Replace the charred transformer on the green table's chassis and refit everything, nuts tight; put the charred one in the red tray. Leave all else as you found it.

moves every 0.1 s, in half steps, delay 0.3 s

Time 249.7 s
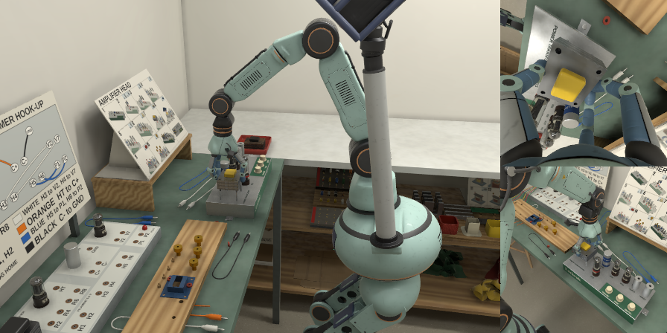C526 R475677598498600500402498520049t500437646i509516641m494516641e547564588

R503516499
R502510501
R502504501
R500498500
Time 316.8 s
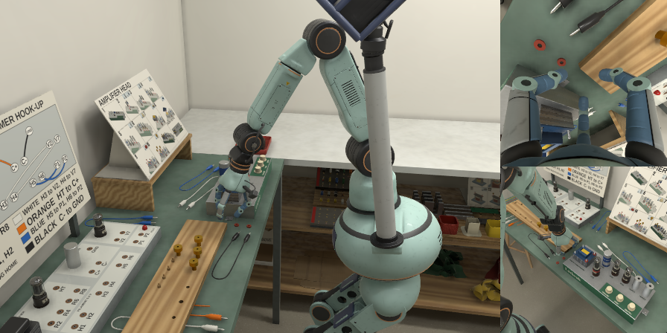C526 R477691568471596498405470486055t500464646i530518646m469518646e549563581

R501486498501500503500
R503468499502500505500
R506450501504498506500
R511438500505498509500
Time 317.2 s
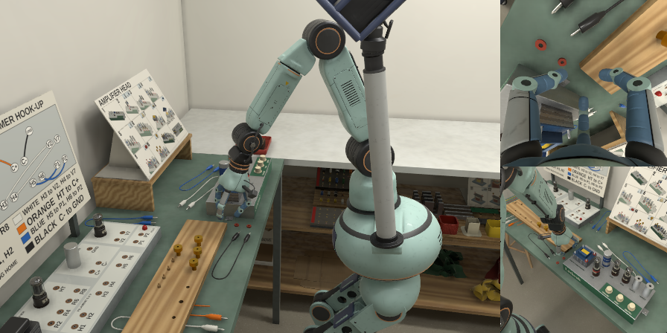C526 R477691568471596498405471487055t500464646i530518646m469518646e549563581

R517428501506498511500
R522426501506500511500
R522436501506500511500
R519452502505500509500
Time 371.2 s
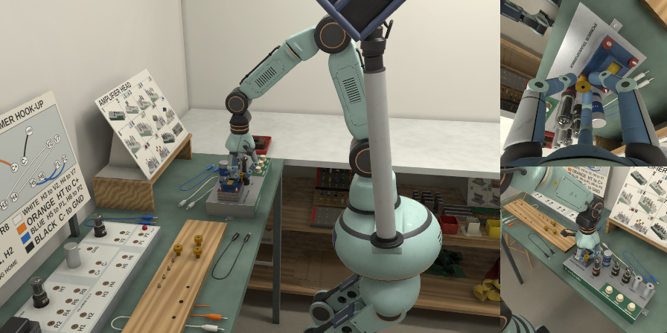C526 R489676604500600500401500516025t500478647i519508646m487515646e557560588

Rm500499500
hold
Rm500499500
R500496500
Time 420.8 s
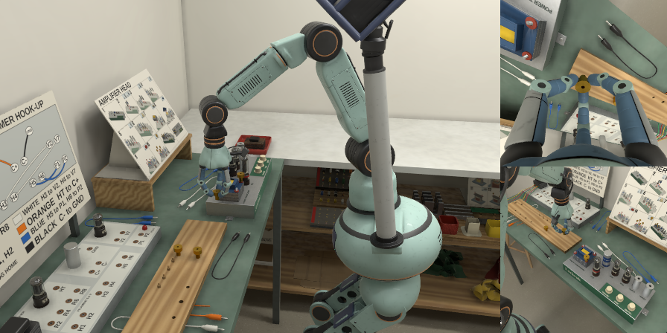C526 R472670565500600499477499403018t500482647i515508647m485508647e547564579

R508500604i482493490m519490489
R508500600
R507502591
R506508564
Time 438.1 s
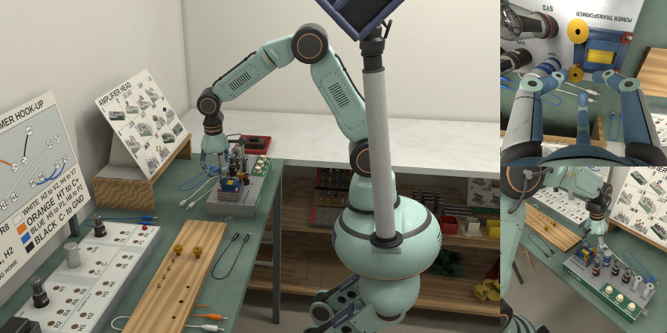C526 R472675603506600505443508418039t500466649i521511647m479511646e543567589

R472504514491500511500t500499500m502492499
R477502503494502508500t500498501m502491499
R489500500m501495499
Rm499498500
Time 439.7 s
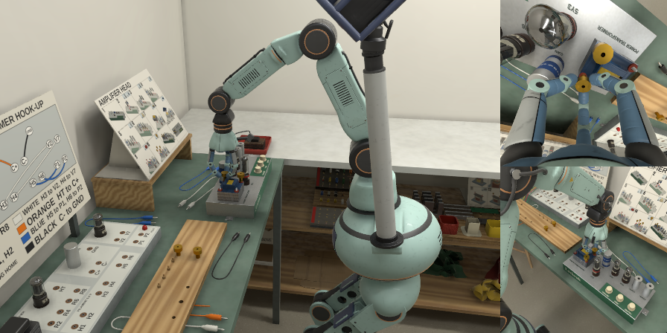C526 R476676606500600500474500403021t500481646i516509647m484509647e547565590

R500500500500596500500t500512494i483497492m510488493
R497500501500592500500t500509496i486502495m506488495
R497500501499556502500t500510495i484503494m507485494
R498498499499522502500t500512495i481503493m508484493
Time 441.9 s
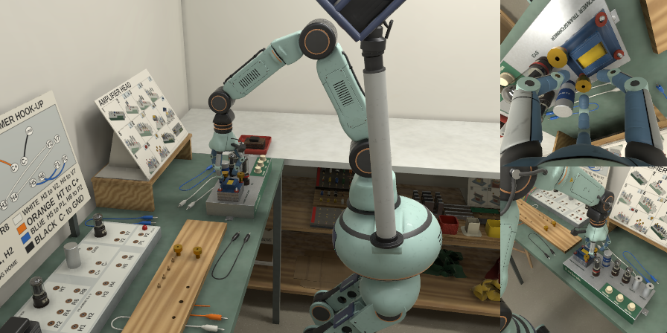C526 R476676606500600500402500478047t500468647i528515646m473516647e547565590

R473486424500482500500
R465496403500478500500
R463498398498478499500
R463500398498478499500
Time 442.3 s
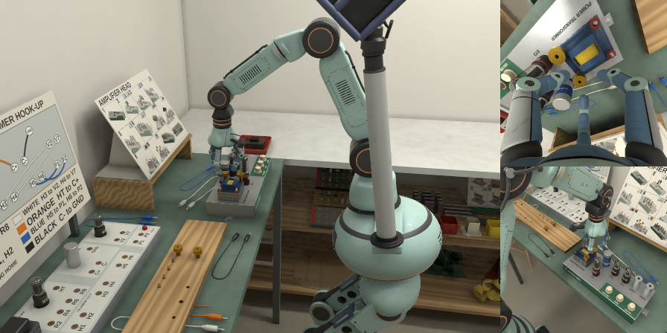C526 R475671603499600500403499475047t500468647i528515646m473516647e549564589

R463502398500478500500
R465500399500478500500
R464500396497476501500
R464500396497476501500
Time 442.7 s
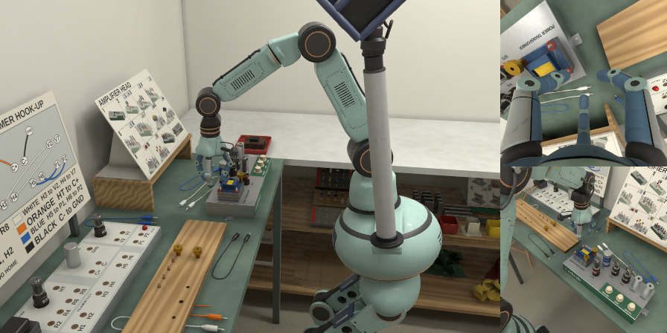C526 R467670581500600500409500459047t500468647i528515646m473516647e543566584

R464500400498478499500
R462500400498478499500
R463502398499478502500
R463512398499478502500
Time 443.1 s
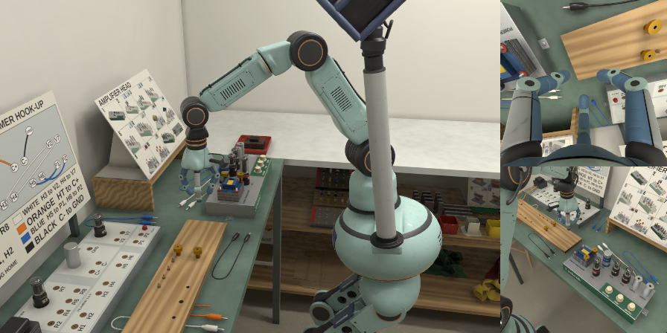C526 R459670558500600501417500444047t500468647i528515646m473516647e536571576

R466524406497478501500
R474552431497484501500
R485574456499490502500
R492568479
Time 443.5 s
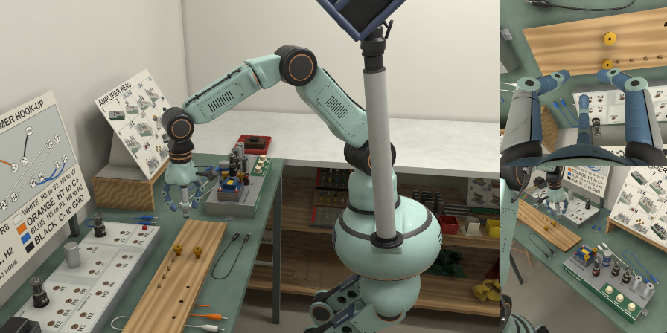C526 R450671536500600501428501431047t500468647i528515646m473516647e527579565

R498550495
R499524502
hold
R500500500
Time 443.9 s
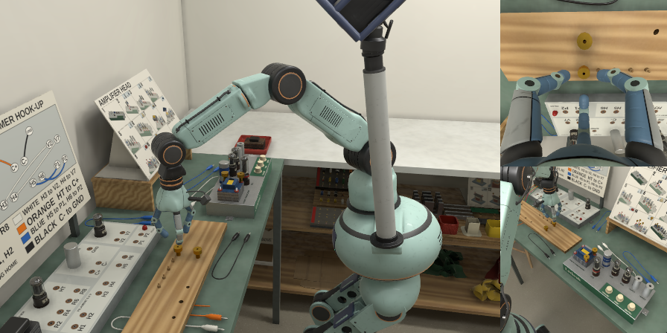C526 R447684524500600501434501425047t500468647i528515646m473516647e520588558

hold
R502502501t500505500i496498500m504497500
R502512501
R502522501t500505500i496498500m504497500
R501526498t500505500i496498500m504497500
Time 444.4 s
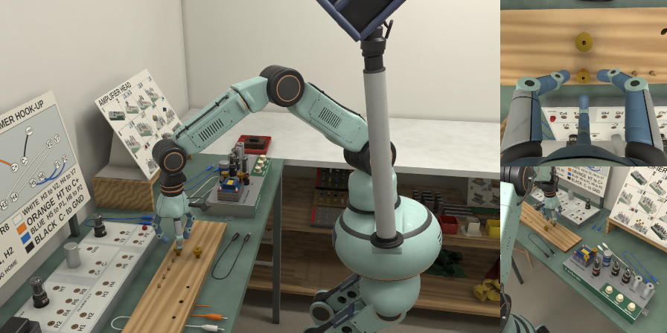C526 R446687525500600500434500425047t500468647i528515646m473516647e519589558

R498522499t500505500i496498500m504497500
R500514500t500505500i496498500m504497500
R500508500t500505500i496498500m505497500
Rt500505500i496498500m505498500
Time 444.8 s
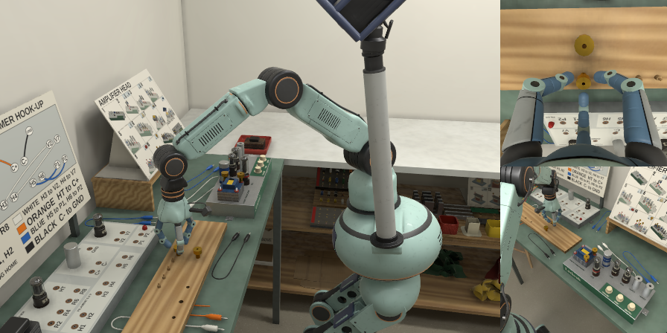C526 R447692524500600500434500425034t500475647i523513646m478512647e518590558

Rt500505500i496498500m505498500
R500500500t500501500i496498500m505497500
Rt500499500i498499500m500499500
Rt500505497i494497497m507496496
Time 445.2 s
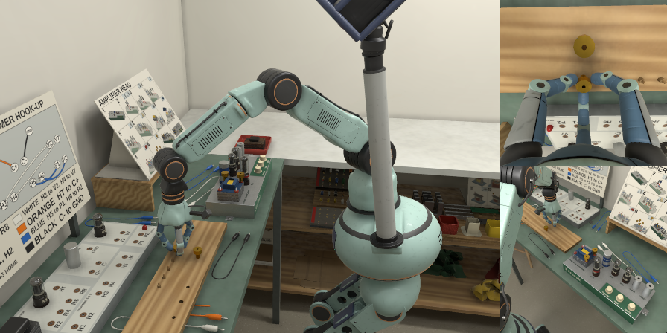C526 R447693524500600500434500425022t500482647i518510647m484510647e517591557

Rt500512495i489494494m513493493
Rt500515493i484491491m517491490
Rt500511495i487492493m514492492
R500496500t500508496i489493494m511494494
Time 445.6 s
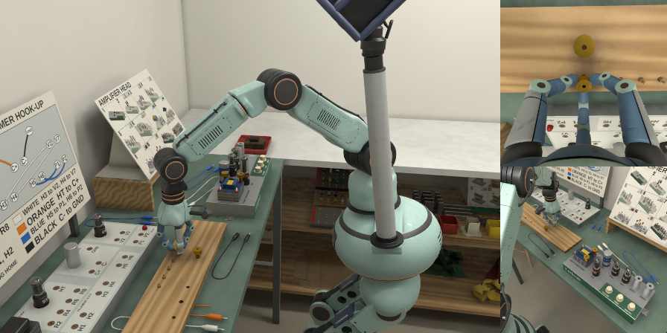C526 R447693524500600500434500425020t500482646i516509646m485508647e517591557

R500482500
R500462500
R503432503500498500500
R508410510500496500500
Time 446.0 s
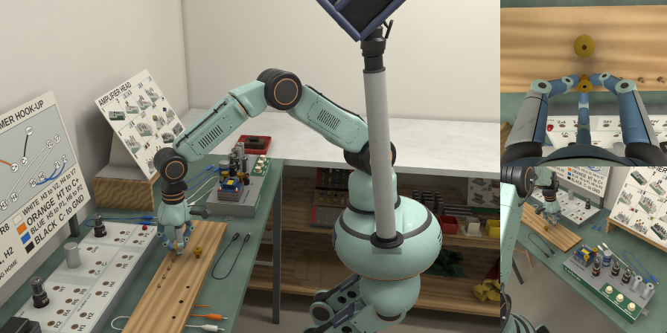C526 R447693525500600500434500425018t500483646i516509646m486508646e517591557

R524414535500488500500
R538432561501478498500t500510496i487493493m512493493
R549462581501470498500t500509496i488493494m511494494
R556488591500468500500t500510496i487492493m513493493
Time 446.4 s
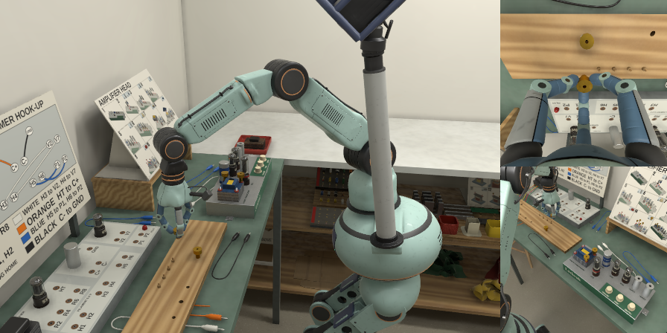C526 R448677526499600500436499423019t500483646i516509646m486508646e522585560

R559498592500466500500t500512495i485491492m514492492
R560498595501466498500t500512494i484491491m515491491
R560500595501466498500
R559500592503466499500t500512494m515492492
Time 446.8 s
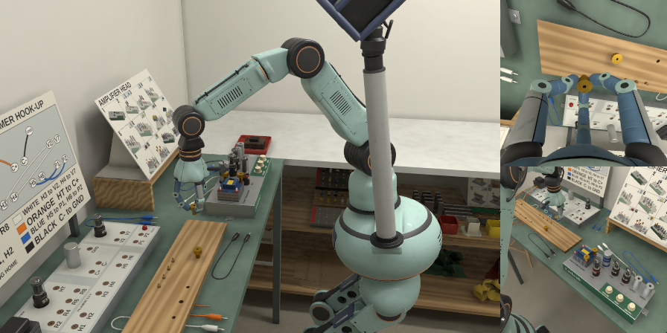C526 R459670544499600499454499411018t500483646i516509646m486508646e533573570

R559500592503466499500
R558500594503466499500
R557500593503468499500
R553500583501470498500
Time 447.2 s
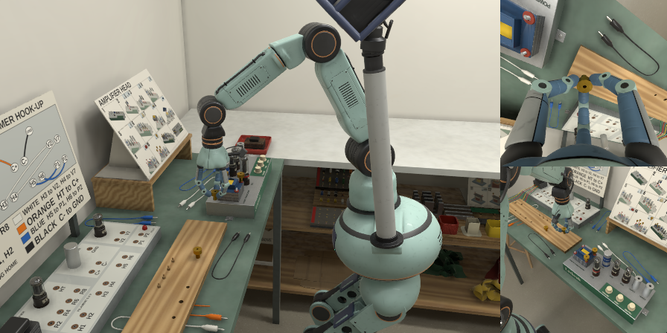C526 R472670565499600499479499402018t500484646i516509646m486508646e546565579

R538506561501478498500
R523512537503486499500
R509510515
Rt500508497i489493494m510494495
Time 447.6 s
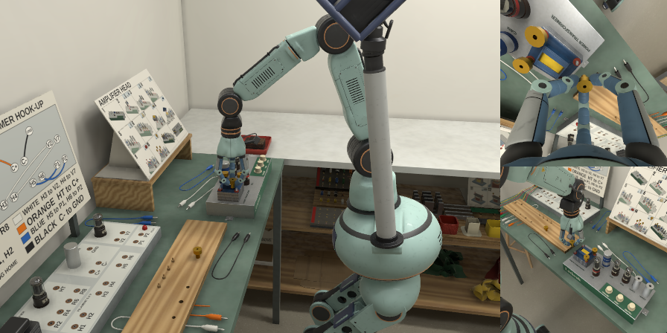C526 R484670584500600499502499400018t500484646i516509646m486508646e557560584

hold
hold
R497504501t500509496m510495495
R497508503
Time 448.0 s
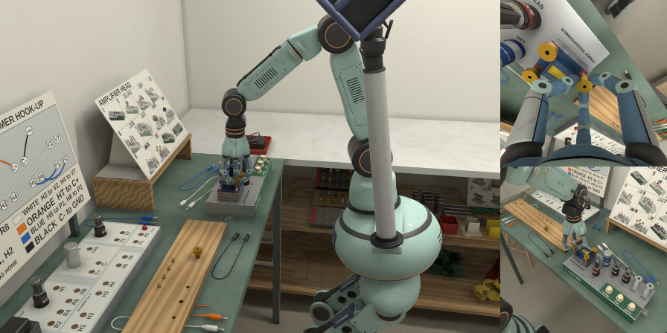C526 R486672587500600500507500400019t500483646i516509646m486508646e558560585

R497510503
R498508499
R501508498
R500508500
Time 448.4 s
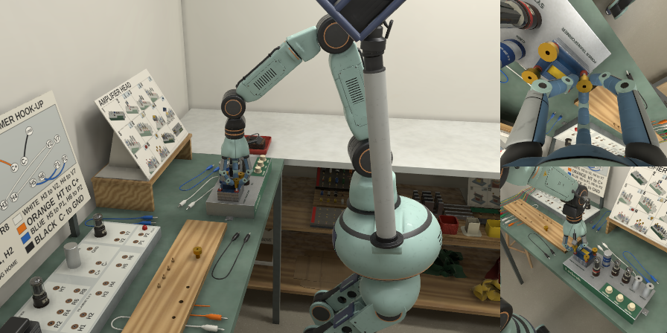C526 R486673587500600500506500400019t500483647i516509646m486508646e557560585

R500506500
R500504500498502499500
R500502500498512499500
R500502500500528500500
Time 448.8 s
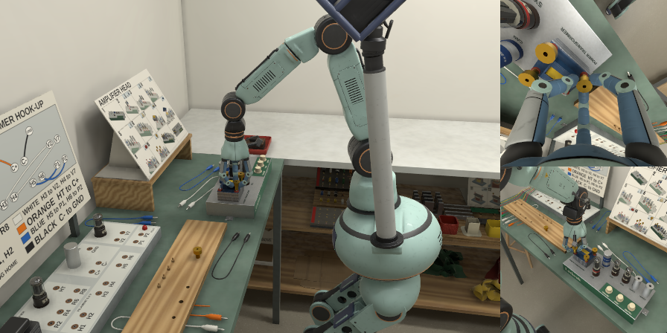C526 R486675587500600500506500400019t500483646i516509646m486508646e556560585

R500502500500552500500t500510495i487492493m512493494
R499500502500574500500t500511494i485492492m513492493
R501500503500586500500t500513494i484491491m514491492
R502500501500584500500
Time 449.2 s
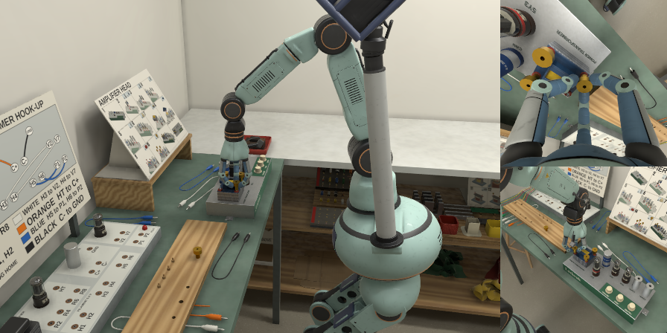C526 R486675587500600500491500400019t500483646i517509646m486509646e556560585

R500498500500554500500
R500496500
R500496500t500510495i486492493m512493494
R500496500t500512494i484492491m513492492
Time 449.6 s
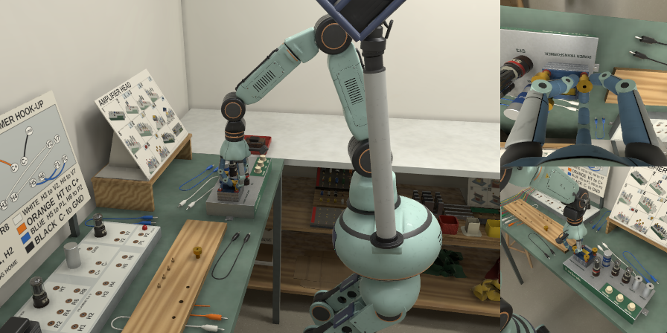C526 R486675587500600500437500422018t500484646i517509646m486508646e556560585

Ri484491491m514491492
hold
Rt500509496i487493494m511493494
R501498498t500503498i496498498m504498498
R502498496t500499500i501501500m499501500
Rt500497500i503502500m497502500
R498498499t500496500i504503500m496503500
R480498511t500494499i505503500m494504499
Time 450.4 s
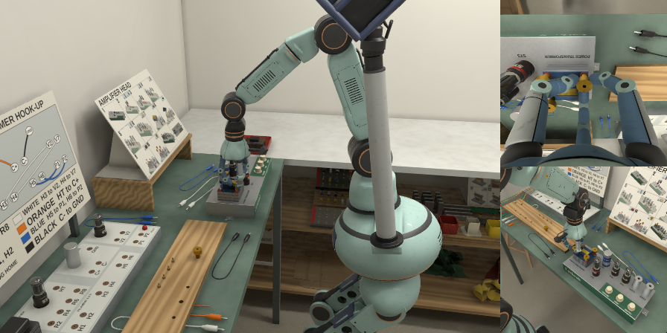C526 R486675587500600500434500425020t500482646i517509646m486509647e556560585

R467500516t500495500i502502500m495503500
R484500477m497501500
R514500440
R549500459
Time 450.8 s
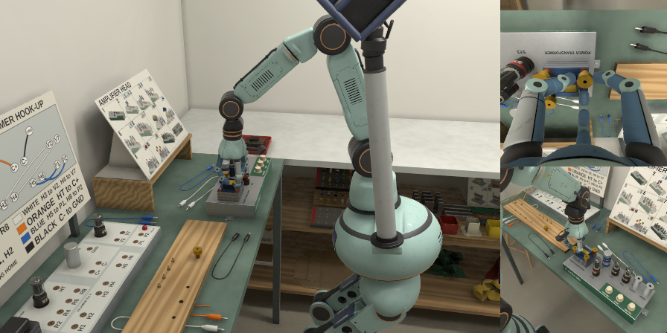C526 R482675589500600500434500425034t500476646i523513647m480512646e553561586

R566502499t500511497
R540500547t500507498
R501500571t500502500
R461502557m499486499
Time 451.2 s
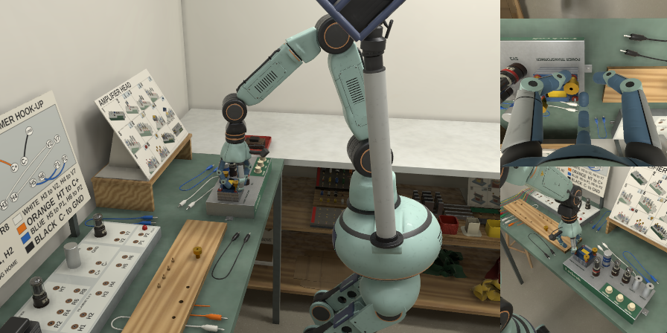C526 R490675582500600500435500424036t500474647i522513646m478515647e560559585

R436502521t500499500m502484498
R442500467t500499500m501496499
R466502434i489503499m501500500
R515502439i487502498
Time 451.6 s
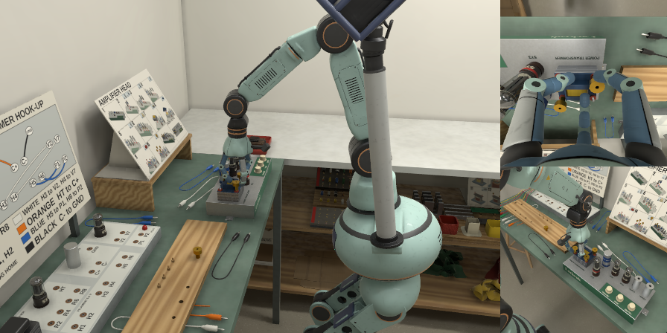C526 R486674592501600499435500424038t500476647i529510647m478513647e558560586

R561502462i496502500
R572502500t500512497i498502500m500501500
R548500546t500508498i500501500
R497502569t500502500m500498500
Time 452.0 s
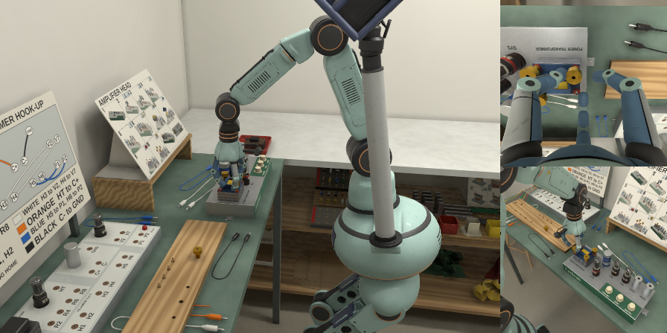C526 R486675582500600500435500424037t500469648i522511646m479512646e556560584

R458502564m501489499
R440500517t500499500m502486498
R439500466502502501500t500499500m500495499
R469500438i488507499m499498500
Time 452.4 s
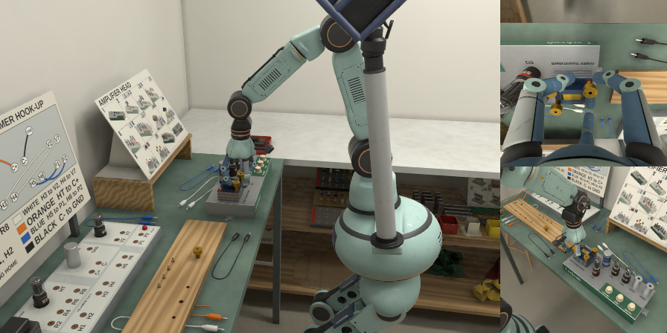C526 R489675591500600499435499424036t500476646i521512646m477520647e560559586

R514502434i486505498
R559500467i496501500
R575500499t500513497
R544500544t500508498i501499500
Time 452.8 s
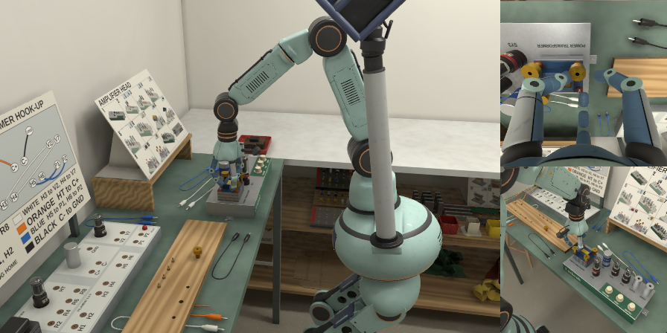C526 R480675585500600501435500424039t500468648i523512646m479512646e552562585

R500502572t500502500
R459502558i501500500m501489499
R436502520t500499500m503486498
R442500467t500499500m501495500
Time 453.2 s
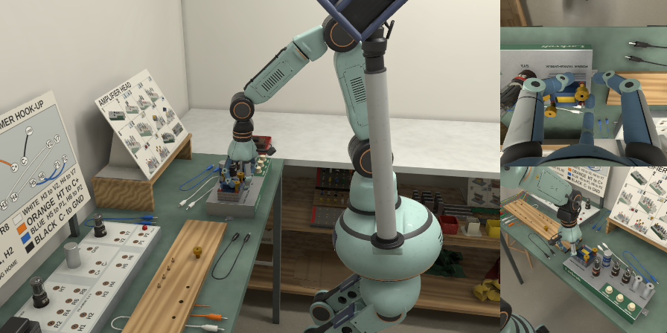C526 R491675587499600500435499424040t500476646i521512646m480529647e561559585

R464500433i488507499m499498500
R513502438i485505498
R561502462i495501499
R574502501t500512497i499500500
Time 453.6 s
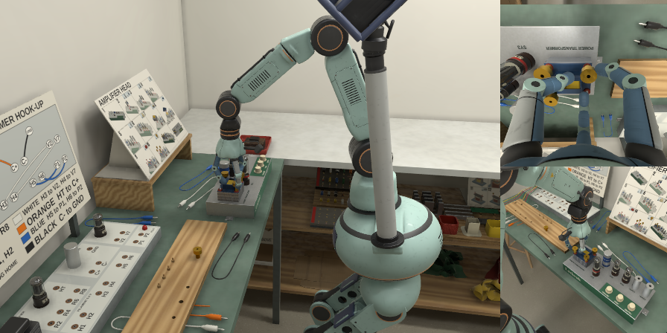C526 R481675587500600500434500425037t500475646i528511648m479512646e553562586

R548500546t500508498i501500500
R498502567t500502499m500498500
R459502563t500499500m499486499
R439500519m501483499
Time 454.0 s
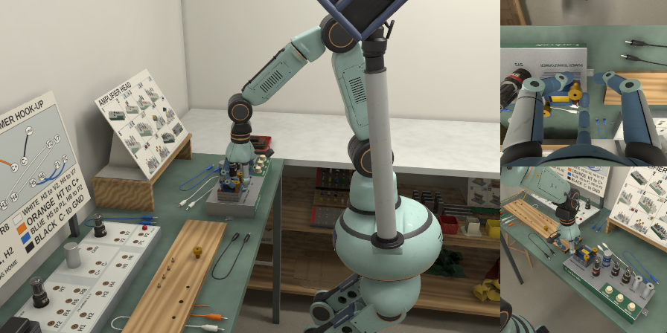C526 R491675584499600500434500424037t500475646i521513646m478520647e559559585

R438500468t500499501m501496500
R468502440i488501498
R516502435i488501498m500501500
R560498468i497500500m500501500
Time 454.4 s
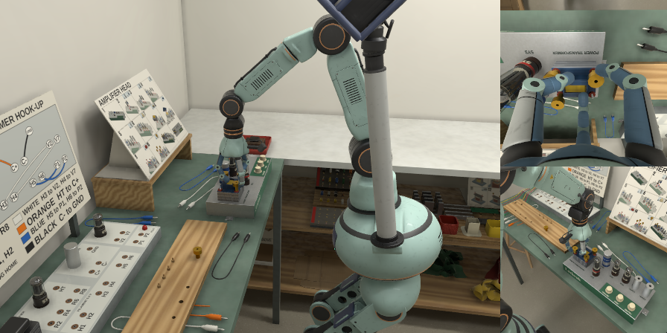C526 R483675591500600499434500424041t500475646i534509648m478511646e555561586

R574500496t500513497
R524500520t500508498
R472502533t500502499i501500500
R466504526m501495499
